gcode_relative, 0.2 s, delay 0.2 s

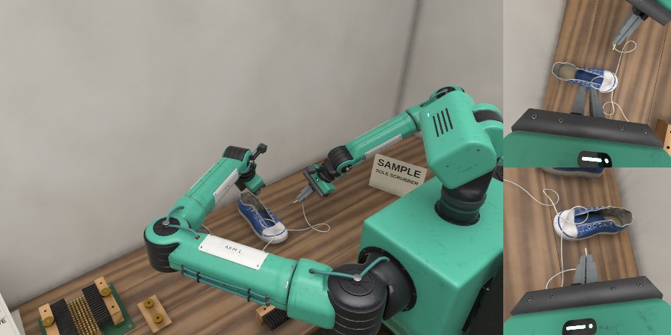R 614 -113 128, 38 46 -81, 91 -4 40, 1. L 660 53 215, 19 -41 -89, -98 -5 -19, 9. Base. Camera -200 650 1073, 67 -46 -59, -58 -81 -3

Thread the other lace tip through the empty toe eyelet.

T1 G91 G1 X12.8 Y18.2 Z-14.7 A-2.4 B-1.9 C-0.7 S0.0
T2 G91 G1 X9.2 Y-13.3 Z-39.3 A-3.3 B3.8 C-2.0 S9.7
